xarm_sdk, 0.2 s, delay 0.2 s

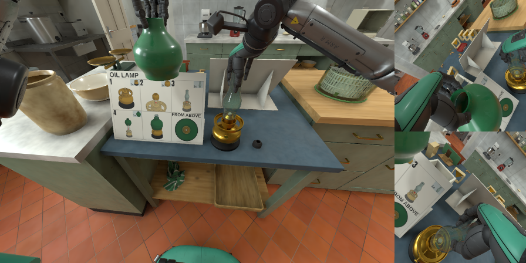R 565 -72 270, 2 -3 -100, 99 17 1, 31, tips 16 25 124, 21 69 125, 3 72 126, -12 64 122, -27 66 109. L 569 159 432, 0 -1 -100, -89 45 0, 47, tips 16 -17 124, 20 -79 125, 4 -80 125, -12 -72 121, -27 -75 109. Base. Head 5 37. Camera 141 8 460, 72 7 -69, 9 -100 -1
right.set_servo_cartesian([565.1, -72.1, 269.8, 179.2, 2.1, 99.9])
right.set_gripper_position(271)
right.move_thumb(15.6, 25.0, 124.2)
right.move_index(21.3, 69.1, 125.4)
right.move_middle(3.5, 72.2, 125.6)
right.move_ring(-12.4, 64.2, 121.9)
right.move_little(-27.1, 66.5, 109.3)
left.set_servo_cartesian([569.1, 159.3, 432.2, -179.7, -0.5, -116.9])
left.set_gripper_position(418)
left.move_thumb(15.7, -17.4, 124.2)
left.move_index(20.4, -78.9, 125.5)
left.move_middle(3.6, -80.5, 125.4)
left.move_ring(-12.5, -71.7, 121.2)
left.move_little(-27.5, -75.2, 109.1)
base.move(0.0, 0.0, 0.0)
head.move(5.1, 36.8)

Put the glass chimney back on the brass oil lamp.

right.set_servo_cartesian([564.7, -72.2, 258.5, 179.3, 2.2, 99.9])
right.set_gripper_position(141)
right.move_thumb(17.7, 51.8, 115.2)
right.move_index(20.4, 53.9, 121.4)
right.move_middle(4.2, 60.8, 122.0)
right.move_ring(-12.4, 64.0, 121.9)
right.move_little(-27.5, 66.8, 109.3)
left.set_servo_cartesian([568.7, 159.1, 433.4, -179.7, -0.4, -116.9])
left.set_gripper_position(285)
left.move_thumb(18.2, -57.6, 110.1)
left.move_index(20.0, -54.0, 120.2)
left.move_middle(5.2, -63.8, 120.7)
left.move_ring(-11.5, -68.1, 120.4)
left.move_little(-27.4, -75.0, 109.1)
